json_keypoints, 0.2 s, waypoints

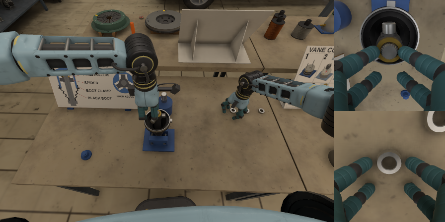R 523 -363 14, 0 0 -100, -75 -66 0, 38, tips 19 -27 131, 19 27 131, -19 27 131, -19 -27 131. L 409 26 235, 1 -1 -100, -100 9 -1, 21, tips 19 18 131, 19 -19 131, -19 -18 131, -19 18 131. Base. Head -4 56. Camera 121 -6 662, 56 -4 -83, -8 -100 0
{"right": {"points": [522.2, -362.5, 134.5, 544.4, -344.0, 14.5, 500.9, -381.8, 14.4], "thumb": [18.7, -27.3, 131.0], "index": [18.6, 26.6, 130.9], "middle": [-18.6, 26.8, 130.6], "ring": [-18.6, -26.8, 130.6]}, "left": {"points": [408.0, 27.2, 354.6, 388.4, 27.6, 234.5, 428.8, 23.9, 234.7], "thumb": [18.6, 17.7, 130.5], "index": [18.6, -19.0, 130.8], "middle": [-18.6, -17.7, 131.2], "ring": [-18.6, 17.7, 130.9]}, "base": [0.0, 0.0, 0.000], "head": [-0.078, 0.979]}

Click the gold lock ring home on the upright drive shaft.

{"right": {"points": [522.8, -362.9, 131.8, 544.3, -344.2, 11.8, 500.9, -381.9, 11.9], "thumb": [18.7, -26.3, 131.9], "index": [18.6, 27.4, 131.1], "middle": [-18.6, 26.8, 131.6], "ring": [-18.6, -26.5, 130.8]}, "left": {"points": [409.1, 26.1, 343.2, 389.9, 28.0, 223.1, 429.4, 24.5, 223.3], "thumb": [18.6, 18.4, 131.2], "index": [18.6, -17.4, 131.6], "middle": [-18.6, -18.1, 131.3], "ring": [-18.6, 17.9, 131.0]}, "base": [0.1, -0.1, 0.000]}
